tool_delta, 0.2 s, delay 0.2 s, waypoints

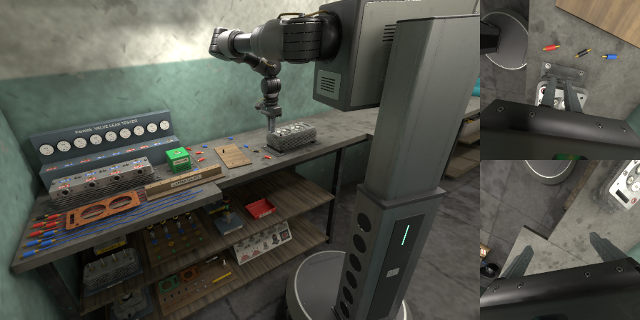R 575 239 1226, 0 100 0, -97 0 25, 110. L 126 409 1118, 0 100 0, -48 0 88, 17. Base. Camera 1341, -3 45 89, 100 6 0

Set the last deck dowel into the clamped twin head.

R500500499500499498500 L581557519500500500500 B500500500
